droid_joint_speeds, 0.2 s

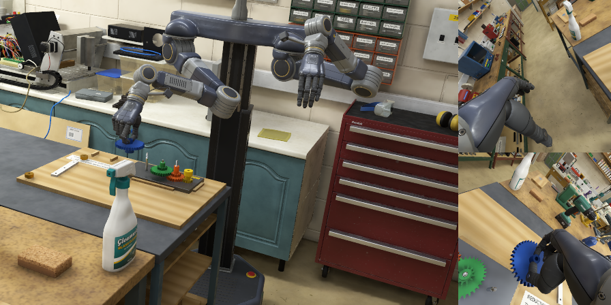R joints -50 65 84 114 -39 -79 -49, 492 -251 139, 3 0 -100, 99 -16 3, 5, tips 18 32 107, 18 60 108, 7 45 63, -10 42 56, -22 41 51. L joints 66 93 -50 108 81 -100 38, 447 278 360, 0 0 -100, -100 0 0, 96, tips 15 12 123, 21 -106 124, 4 -106 125, -13 -107 122, -28 -104 102. Torso joints 650. Base. Camera 2034 261 724, -93 -11 -34, -16 98 11

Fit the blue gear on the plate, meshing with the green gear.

[-0.84, -0.12, 0.27, 0.68, 0.02, -0.02, 0.12, 1.00, 0.000, 0.000, 0.000, 0.000, 0.000, 0.000, 0.000, 0.000, 0.000, 0.000, 0.000, 0.000, 0.000, 0.000, 0.000, -0.01, 0.01, 0.00, -0.01, 0.01, 0.00, 0.00, 0.00, 0.000, 0.000, 0.000, 0.000, 0.000, 0.000, 0.000, 0.000, 0.000, 0.000, 0.000, 0.000, 0.000, 0.000, 0.000, -0.004, 0.000, 0.000, 0.00]
